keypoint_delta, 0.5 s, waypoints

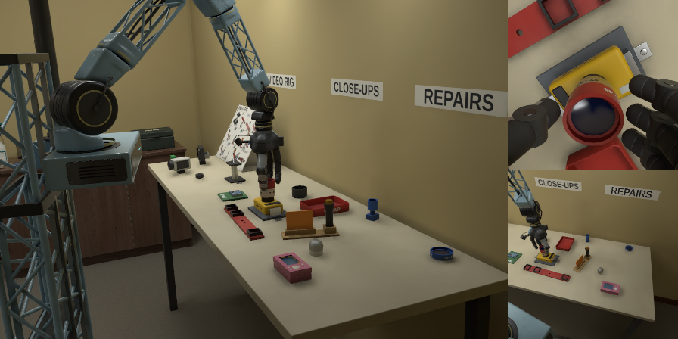R 17 448 1696, 0 100 0, 22 0 97, 64, tips 0 -44 176, 30 42 178, 0 43 178, -30 42 178. Base. Camera 564, -1 23 97, 100 6 0

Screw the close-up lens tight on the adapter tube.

R501500499581500519419499482t500499500i500500500m500500500r500500500 B500500500
